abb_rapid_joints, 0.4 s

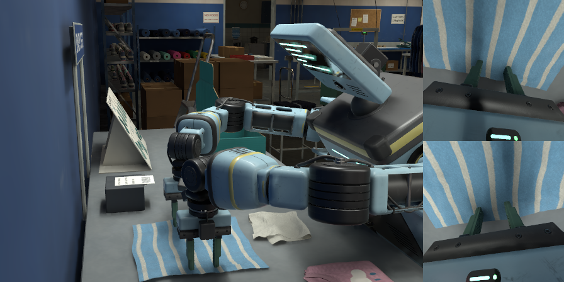R joints 130 27 -100 87 97 -83 -32, 571 -126 14, 0 1 -100, 100 1 0, 44. L joints 132 22 -101 85 -82 83 -28, 569 99 13, 0 1 -100, -100 0 0, 44. Torso joints 305. Base. Camera 750 979 515, -21 -95 -24, -98 22 0
T_ROB_R: MoveAbsJ [130.5,26.8,-99.8,86.8,96.9,-83.1,-31.6], vmax, fine, tool0;
T_ROB_R: g_MoveTo 44.0;
T_ROB_L: MoveAbsJ [131.5,22.2,-101.4,84.9,-82.2,82.8,-28.5], vmax, fine, tool0;
T_ROB_L: g_MoveTo 44.2;
Set_torso [305.5];
Set_base [0.0,0.0,0.0];

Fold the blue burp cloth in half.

T_ROB_R: MoveAbsJ [130.2,26.8,-100.0,86.8,96.7,-82.9,-31.6], vmax, fine, tool0;
T_ROB_R: g_MoveTo 34.0;
T_ROB_L: MoveAbsJ [131.2,22.1,-101.6,84.9,-82.4,82.5,-28.5], vmax, fine, tool0;
T_ROB_L: g_MoveTo 34.2;
Set_base [-0.2,-0.2,0.0];
